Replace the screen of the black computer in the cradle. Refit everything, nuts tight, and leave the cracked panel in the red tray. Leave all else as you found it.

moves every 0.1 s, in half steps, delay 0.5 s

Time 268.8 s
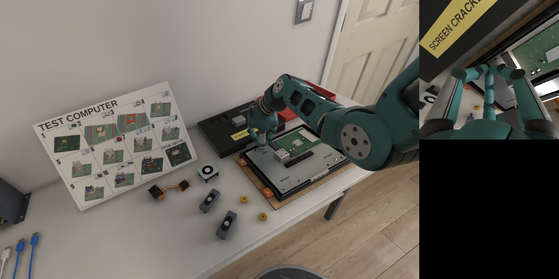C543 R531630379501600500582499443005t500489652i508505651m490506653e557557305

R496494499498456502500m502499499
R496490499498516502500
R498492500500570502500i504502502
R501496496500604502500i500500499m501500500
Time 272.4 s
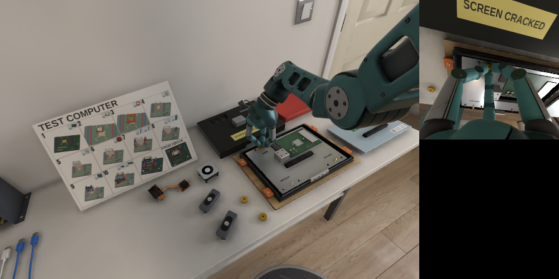C543 R531629379501600500599499515008t500489652i512507654m489506654e557551319

R498506498502566500500
R498516500502532500500
R500520498500486500500
R500514500498446500500
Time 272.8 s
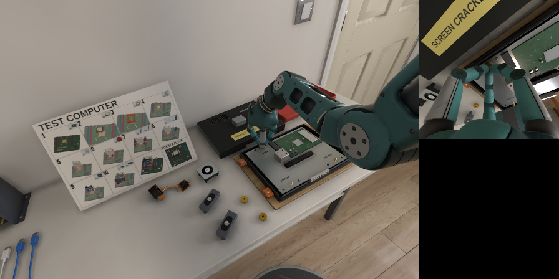C543 R531629379501600499572499430006t500489652i510506653m490506653e557558305

R500514500498422500500
R498514502498404500500
R498512502498394502500
R498512502498386502500m501499499
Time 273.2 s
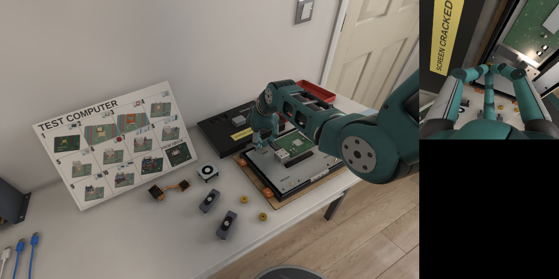C543 R531630379500600501541500409006t500489652i510506652m490506653e556559301

R498512502498384502500i502501502
R498512502498382502500
R496512499497384503500
R496502499497420503500i503502503
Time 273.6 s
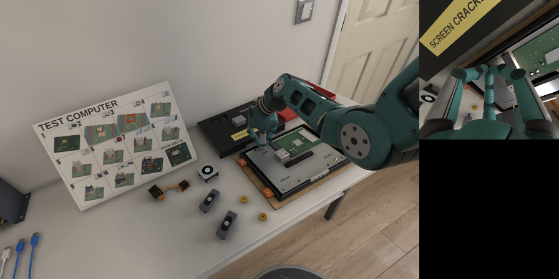C543 R531630379502600501585499447005t500489652i508505651m490506653e557557305

R496492499
R496490499498528502500m502499499
R498492500500580500500i503502502
R499496494500606500500i500500499m500500501
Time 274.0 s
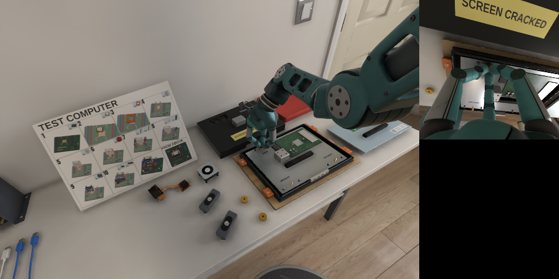C543 R531630379501600501597498525005t500489652i508505651m490506653e557551320

R501498494500614502500i499499499
R500500498502616502500
R498502502502614500500
R498500502500606500500
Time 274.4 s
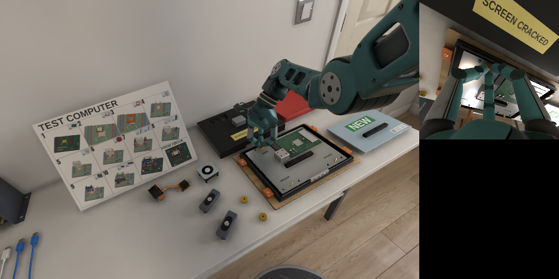C543 R530629380501600500595499532006t500489652i511506654m491505652e556548325

R498500500500596500500
R498504498502580500500
R498512500502546500500
R500520500500506500500
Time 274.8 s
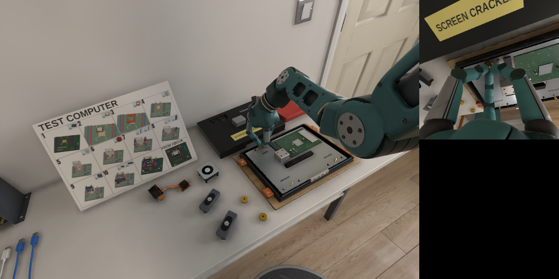C543 R531628379500600500593499462006t500489652i510506653m491505653e558556309

R500516500500462500500m500500499
R500514500498430500500
R498514500498410500500
R498512502498398502500m501499499
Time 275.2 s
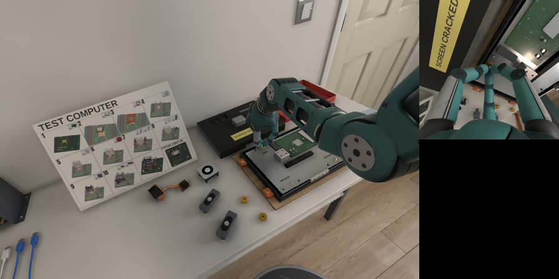C543 R530629379500600500543500410006t500489652i510506653m491505653e556559301

R498512502498390502500
R496512499498386502500i502501502
R496512499498382502500
R496512499498382502500i503502502m502499499
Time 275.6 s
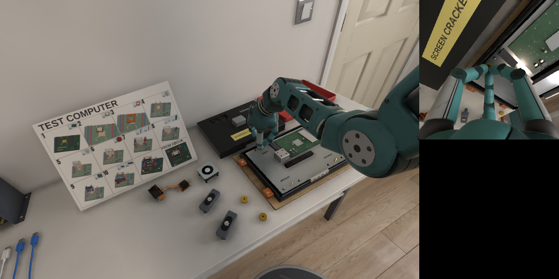C543 R531630379501600500568499427005t500489652i508505651m490506653e557558303

R496512499497402503500
R497512497495446503500i503502503
Ri504502503m503498499
Ri504502504m503498500
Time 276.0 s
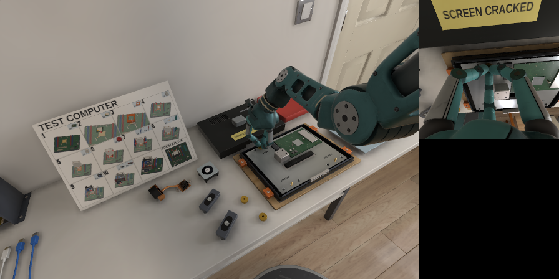C543 R531630379502600501599499486005t500489652i508505651m490506652e557554314

Ri505503504
R497508497
R497498497t500501500
R497492497500520502500m503498498
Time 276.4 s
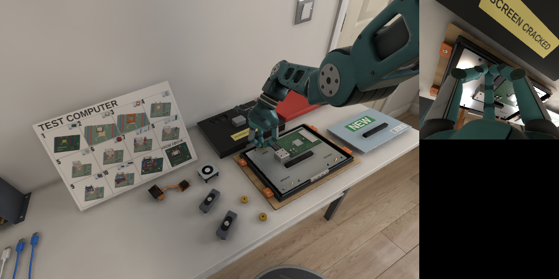C543 R531630379500600501587499548005t500489652i508504651m490506652e555546328

R496494499500562500500i506503503m503498498
R498496498500598500500i503501501m501499499
R501498496500612502500i498499498m499501500
R501498496502616502500i497498498m498501501
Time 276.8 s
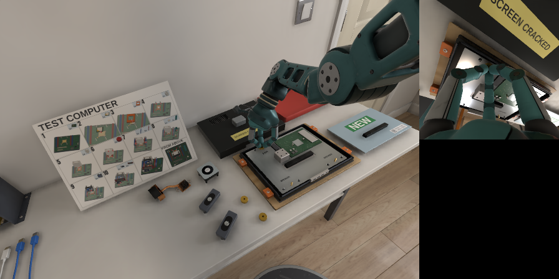C543 R531629379501600500587499549005t500489653i508504652m490506653e555545328

R498500498502616500500i497498498
R498500500502610500500
R498500502502600500500
R498502500500590500500
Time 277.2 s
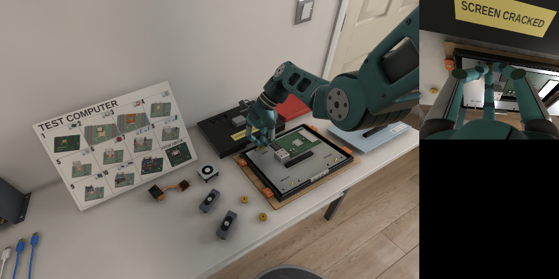C543 R531629379501600500600499501006t500490653i513507655m493504652e557552319

R498508500500560500500
R500518500
R500518500500478500500
R500516498500440500500
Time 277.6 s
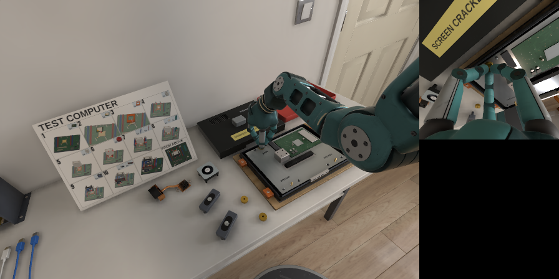C543 R531628379500600500570500428005t500490653i510506653m491505653e557558304

R500516500498416500500
R502516500498402500500
R502514500498392502500
R500514502500386502500i500500501
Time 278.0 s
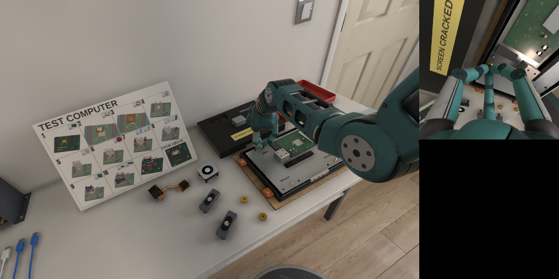C543 R530629379500600500542500409005t500490653i509505652m491505652e556559301

R500514502500382502500m499501501
R500514502498382502500
R498512502498390502500
R498502500498428502500
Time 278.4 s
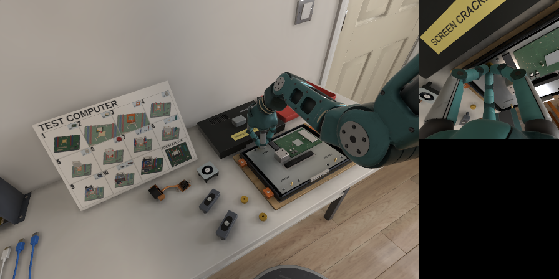C543 R531630379501600500586499450005t500490653i509505652m491505652e557557306

R498494500498478502500i502501502m499500502
R498492500500540502500
R500494498500588502500
R501496494500610502500i500500499m501500499
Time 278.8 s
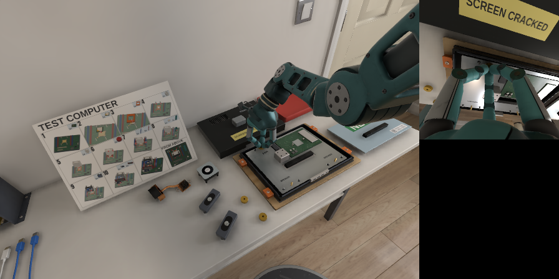C543 R531630379501600501598499519004t500490653i508505652m491505652e557550321

R499498496502614500500
R498500498502614500500
R498502502500612500500
R498500502500604500500
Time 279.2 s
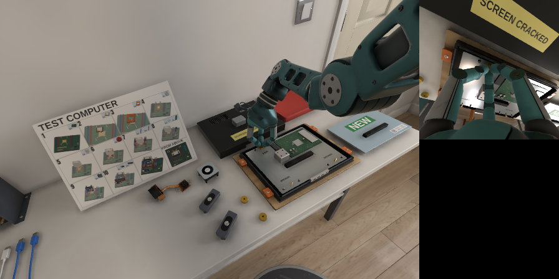C543 R530629379501600500596499529006t500490653i510506653m490506654e556548324

R498500500502596500500
R498504498502574500500
R498514500502538500500
R500520500500496500500
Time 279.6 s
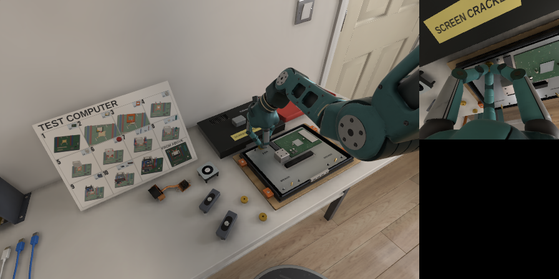C543 R531628379500600500586499449005t500490653i509505652m491505652e558556308

R500516500498454500500
R502514500498426500500
R502514500498408500500i500500501
R500514500500396500500
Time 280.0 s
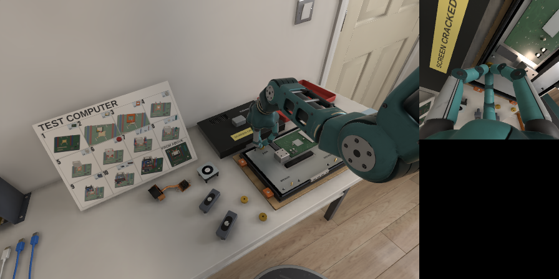C543 R530629379500600500542500409005t500490653i509505652m491505652e556559301

R500514500500388502500m500500502
R500514502498384502500
R500514502498382502500i501500502
R500516502498382502500m499500502
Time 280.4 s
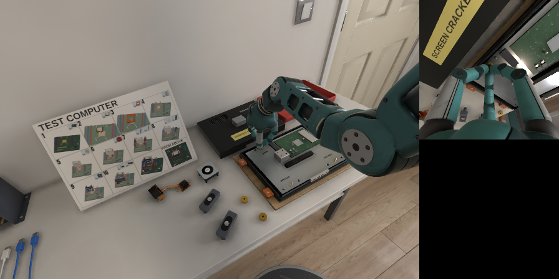C543 R530630379501600500571500429005t500490653i509505652m491505652e557558303

R498514502498410502500
R496514499498456502500
Ri503502502m497502502
Ri504502502
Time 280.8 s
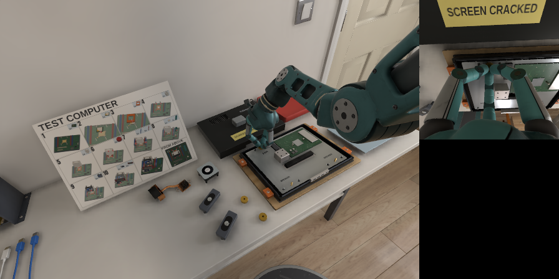C543 R531629379501600500600499500004t500490653i509505652m491505652e557554315

hold
R498506498i505503503m496502503
R498496498
R498492498500526502500i506503503m495503503
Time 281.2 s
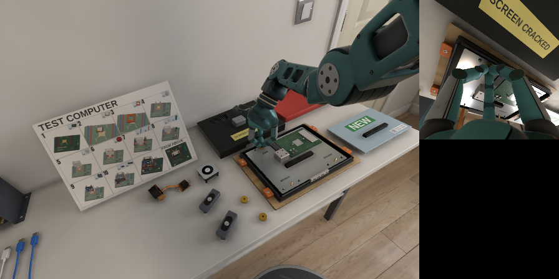C543 R531630379501600500588499548002t500489653i507504652m492504652e555545328

R498494498500572502500
R501498496500604502500i500500499m499500500
R501498496502614502500i498499499m502499499
R499498496502616500500i497498498m502499498
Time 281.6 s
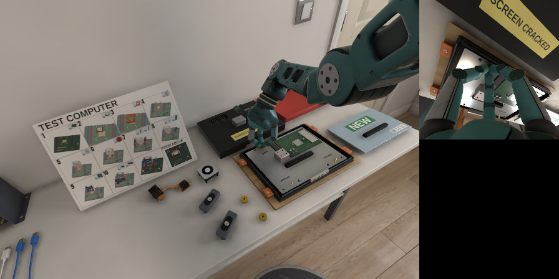C543 R531629379501600500587499548003t500489653i508504652m492505652e555545328

R498500498500614500500i498499499
R498508502502586502500
R498518502502540500500
R500518500500482500500
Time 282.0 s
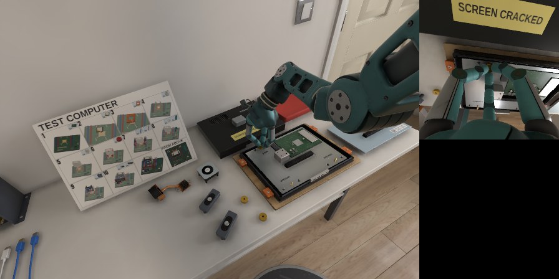C543 R531629379501600500600499496008t500490653i512507654m488507654e557552318

R500516498498430500500m501500500
R500516498498398500500
R500514500498386500500
R498514500498382500500t500499500m499501502
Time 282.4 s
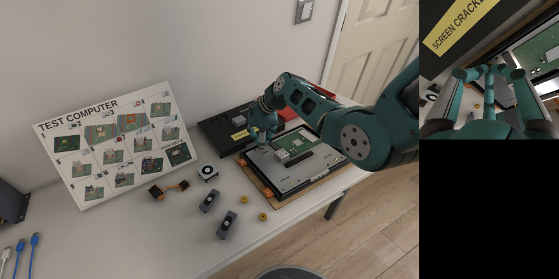C543 R530629379500600500575500434005t500490653i509505652m490506652e557558305

R498514500498382502500i502501502
R498512498498406502500
R499512496498450502500i503502503m497502503
Ri504502503
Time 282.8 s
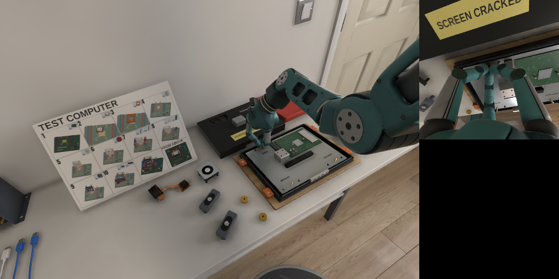C543 R531630379501600501595500468003t500490653i508505651m492505651e557555311

Rm496502503
Ri505503503
R498508498t500494500i511506503m490506503
R498498498t500489500i517510503m483510503
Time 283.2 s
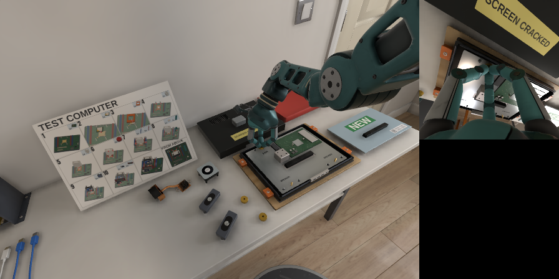C543 R531630379501600501589499547002t500489652i507504651m493504651e555547327

R498492498498516502500i519511502m481511503
R500492498498546502500i510506500
R501496496500570500500i499500499m499501499
R501498496500578500500i495497499m505497498
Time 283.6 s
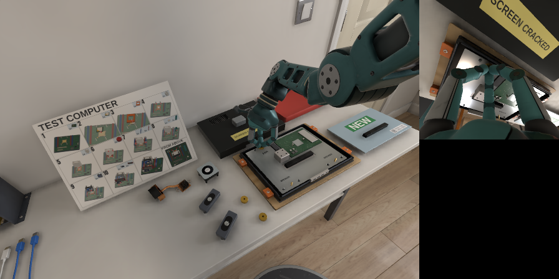C543 R531630379500600501587499549002t500489652i507504651m493504651e555546328

R498504498502562502500
R498514500502530500500
R500522500500508500500
R500518502
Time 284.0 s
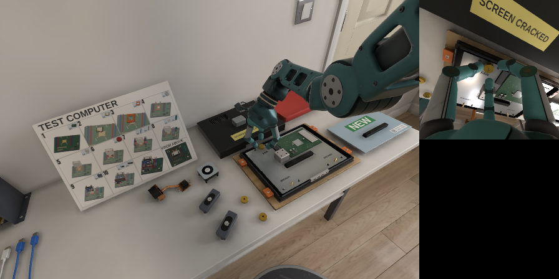C543 R531629379500600500596500529036t500478652i524514653m475514654e556549324

R500510502
R500504500
hold
hold
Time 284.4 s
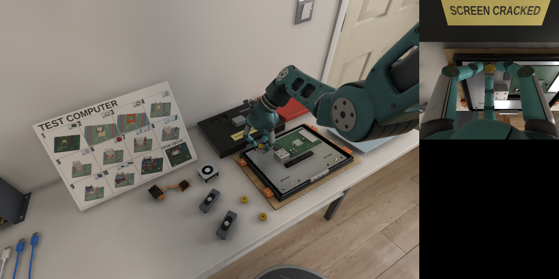C543 R530630379500600500600500494028t500478652i519511652m480511652e557554315

hold
Rt500504500i496498500m504498500
hold
Rt500504500i496498500m504498500
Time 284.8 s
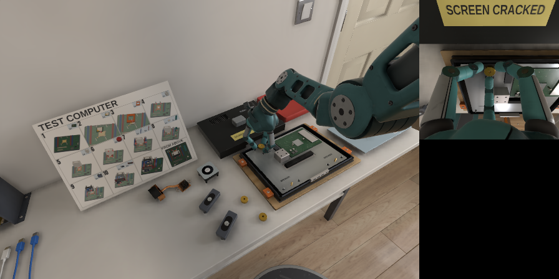C543 R530632379500600500600500494027t500479652i519511652m481511652e557553316

R500500500t500504500i499500500m504498500
Rt500504500m504498500
Rt500501500i498499499m502499499
Rt500508496i487492493m512493493
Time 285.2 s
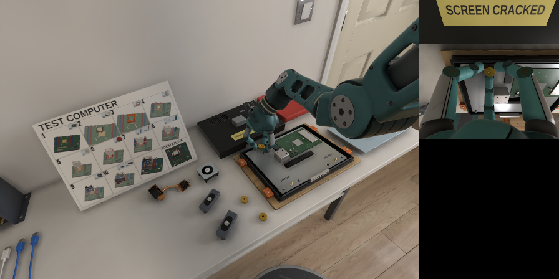C543 R530632379500600500600500494023t500481652i517510652m482510652e557553316

Rt500515492i478487487m520488487
Rt500515491m520488487
Rt500515491
Rt500515492i480488487m521488486
Ri479488487m522488486
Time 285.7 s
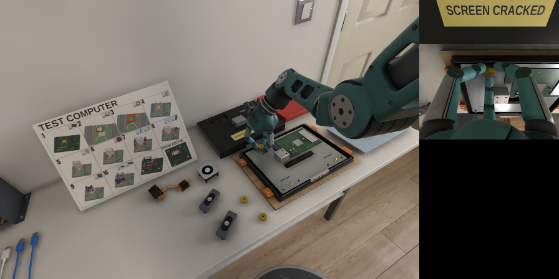C543 R530632379500600500600500494019t500484653i516509653m485509653e557553316

Rt500515492i478488486m523487485
R500498498i478487486
R500496498t500516491i477487485m524487484
R500496498t500517491m524486484
